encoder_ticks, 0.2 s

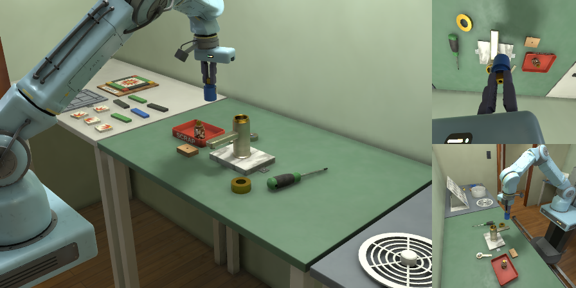R joints 18 47 48 77 -59 84 -12, 649 73 269, 0 0 -100, -33 94 0, 11. Torso joints 587. Base. Camera -192 -950 680, 59 70 -42, 75 -66 -4
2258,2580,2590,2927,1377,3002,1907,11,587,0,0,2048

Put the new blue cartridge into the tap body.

2212,2581,2524,2817,1401,3077,2136,0,587,0,0,2048
